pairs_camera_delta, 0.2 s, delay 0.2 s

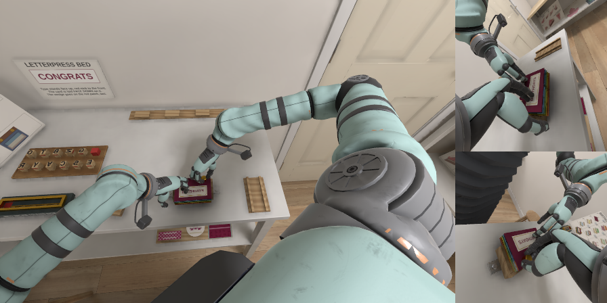R -70 81 632, -3 61 79, -84 41 -35, 8, tips 13 31 103, 17 51 105, 3 52 105. L -152 132 589, -4 60 80, -72 54 -44, 53, tips 13 -7 104, 18 -72 105, 3 -72 106. Base. Head -40 49. Camera 1415, 5 -61 -79

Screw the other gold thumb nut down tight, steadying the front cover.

R: position x=-2 y=+2 z=-1 rotation rx=-2.7 ry=+28.1 rz=+36.8 grip=-8 thumb thumb_x=+3 thumb_y=+20 thumb_z=-9 index index_x=-1 index_y=-15 index_z=-6 middle middle_x=+1 middle_y=-10 middle_z=-5 | L: position x=-1 y=+5 z=+6 rotation rx=-1.1 ry=-0.5 rz=+0.4 grip=+3 thumb thumb_x=+0 thumb_y=+0 thumb_z=+0 index index_x=+0 index_y=+1 index_z=+0 middle middle_x=+0 middle_y=-6 middle_z=+1 | base forward=+0 left=+0 turn_left=+0.0 | head pan=+0.1 tilt=+0.0
